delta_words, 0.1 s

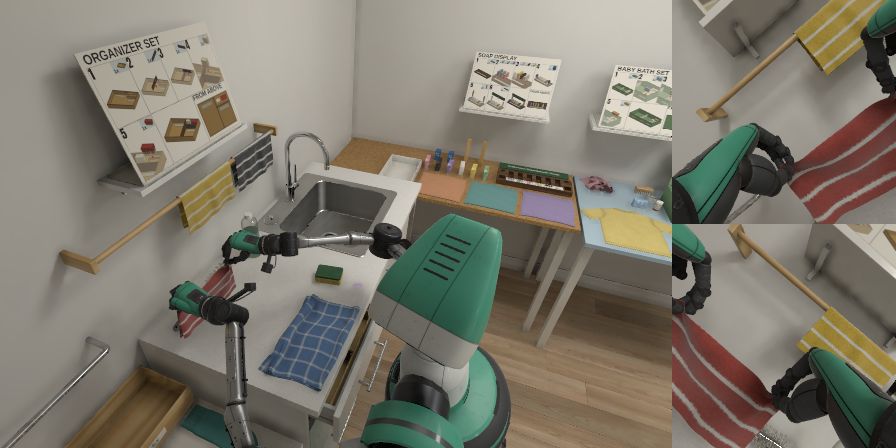R -329 813 920, -60 78 16, -77 -62 16, 0, tips 16 35 125, 24 46 124, 8 48 126, -10 43 56, -22 42 51. L -406 811 731, -54 79 29, 67 61 -41, 0, tips 17 -43 122, 24 -56 125, 6 -56 123, -10 -43 56, -22 -42 51. Base. Camera 1164, 1 59 81, 100 -1 0

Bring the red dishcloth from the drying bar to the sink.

R right 2 down 33 near 1 tipnear 1 tipright 2t501519494i497493497m497491495r500500500l500500500 L right 2 down 33 tipnear 1 tipright 2 open 1t500490496i499506498m500504499r500500500l500500500 B500500500
